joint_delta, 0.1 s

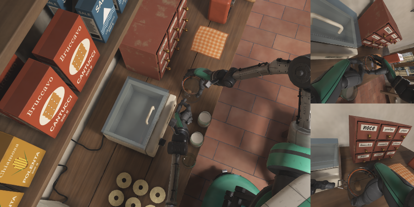R joints -14 138 -27 115 144 11 32, 477 -437 96, 29 37 -89, 80 -60 1, 83, tips 17 -1 125, 22 97 125, 5 96 125, -12 93 121, -27 93 108. L joints 79 -2 -88 74 86 -28 97, 427 -331 148, -45 -87 -20, -79 28 54, 0, tips 33 -78 95, 28 -110 122, 5 -41 64, -10 -37 59, -22 -37 55. Torso joints 271. Camera 334 79 1305, 21 -29 -93, -92 -39 -8

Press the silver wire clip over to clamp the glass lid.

R476487511488499498498486t499531501i499481502m499491500r500498500l500502500 L498480505473509495485500t501499500i500500500m500500500r500500500l500500501
